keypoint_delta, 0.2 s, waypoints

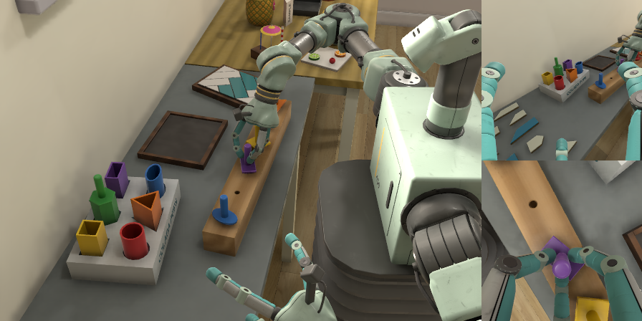R 6 840 1042, -29 91 -29, -29 21 93, 19, tips 0 -17 146, 15 9 146, -15 9 147. L 10 642 499, -59 14 79, 72 -35 60, 142, tips 0 82 147, 71 -41 147, -71 -41 147. Base. Camera 943, -1 64 77, 100 2 0

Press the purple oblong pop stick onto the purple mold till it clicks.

R500500500495503516505496484t500501500i496498500m502498500 L500500500 B500500500
